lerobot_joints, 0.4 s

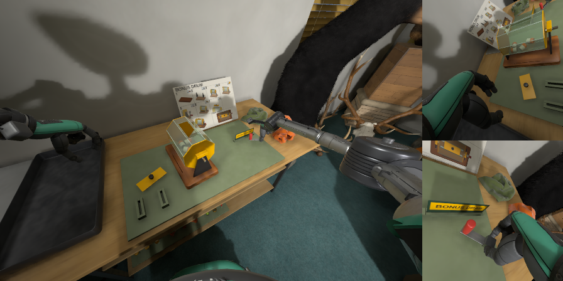R joints 66 43 -79 54 47 -46 49, 648 -399 71, 0 -5 -100, 93 -38 2, 6, tips 16 31 124, 15 62 125, 7 44 64, -10 41 57, -21 41 52. L joints 62 86 -56 116 89 -57 1, 452 311 284, 0 0 -100, -88 48 0, 38, tips 15 -21 124, 23 -73 125, 6 -74 125, -10 -41 66, -21 -39 59. Torso joints 341. Base. Head -9 40. Camera 101 -14 604, 73 -12 -68, -16 -99 1
{"right_j1.pos": 66.0, "right_j2.pos": 42.7, "right_j3.pos": -78.8, "right_j4.pos": 54.4, "right_j5.pos": 47.0, "right_j6.pos": -45.7, "right_j7.pos": 49.5, "right_grip.pos": 7, "right_thumb_x.pos": 15.6, "right_thumb_y.pos": 31.3, "right_thumb_z.pos": 124.0, "right_index_x.pos": 15.4, "right_index_y.pos": 61.7, "right_index_z.pos": 125.3, "right_middle_x.pos": 6.6, "right_middle_y.pos": 43.7, "right_middle_z.pos": 64.2, "right_ring_x.pos": -9.5, "right_ring_y.pos": 40.9, "right_ring_z.pos": 57.2, "right_little_x.pos": -21.5, "right_little_y.pos": 40.7, "right_little_z.pos": 52.1, "left_j1.pos": 61.9, "left_j2.pos": 85.9, "left_j3.pos": -56.0, "left_j4.pos": 116.2, "left_j5.pos": 89.4, "left_j6.pos": -57.4, "left_j7.pos": 1.0, "left_grip.pos": 39, "left_thumb_x.pos": 15.2, "left_thumb_y.pos": -20.7, "left_thumb_z.pos": 124.1, "left_index_x.pos": 23.5, "left_index_y.pos": -73.3, "left_index_z.pos": 125.0, "left_middle_x.pos": 6.2, "left_middle_y.pos": -73.5, "left_middle_z.pos": 125.5, "left_ring_x.pos": -9.7, "left_ring_y.pos": -40.6, "left_ring_z.pos": 66.2, "left_little_x.pos": -21.4, "left_little_y.pos": -38.8, "left_little_z.pos": 59.5, "t1.pos": 341.3, "forward.pos": 0.0, "left.pos": 0.0, "turn_left.pos": 0.0, "pan.pos": -9.4, "tilt.pos": 40.4}

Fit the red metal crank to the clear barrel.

{"right_j1.pos": 66.7, "right_j2.pos": 48.4, "right_j3.pos": -82.1, "right_j4.pos": 71.3, "right_j5.pos": 39.4, "right_j6.pos": -49.8, "right_j7.pos": 46.0, "right_grip.pos": 0, "right_thumb_x.pos": 19.2, "right_thumb_y.pos": 60.6, "right_thumb_z.pos": 111.8, "right_index_x.pos": 20.9, "right_index_y.pos": 32.2, "right_index_z.pos": 111.8, "right_middle_x.pos": 6.5, "right_middle_y.pos": 44.2, "right_middle_z.pos": 63.1, "right_ring_x.pos": -10.4, "right_ring_y.pos": 42.8, "right_ring_z.pos": 56.0, "right_little_x.pos": -21.2, "right_little_y.pos": 40.8, "right_little_z.pos": 51.6, "left_j1.pos": 61.8, "left_j2.pos": 86.0, "left_j3.pos": -56.0, "left_j4.pos": 116.2, "left_j5.pos": 89.3, "left_j6.pos": -57.3, "left_j7.pos": 1.0, "left_grip.pos": 39, "left_thumb_x.pos": 15.3, "left_thumb_y.pos": -20.5, "left_thumb_z.pos": 124.1, "left_index_x.pos": 23.4, "left_index_y.pos": -72.6, "left_index_z.pos": 124.9, "left_middle_x.pos": 6.2, "left_middle_y.pos": -73.6, "left_middle_z.pos": 125.5, "left_ring_x.pos": -9.8, "left_ring_y.pos": -40.6, "left_ring_z.pos": 65.7, "left_little_x.pos": -21.3, "left_little_y.pos": -38.8, "left_little_z.pos": 59.5, "t1.pos": 341.6, "forward.pos": 0.0, "left.pos": 0.1, "turn_left.pos": 0.0, "pan.pos": -9.3, "tilt.pos": 40.4}
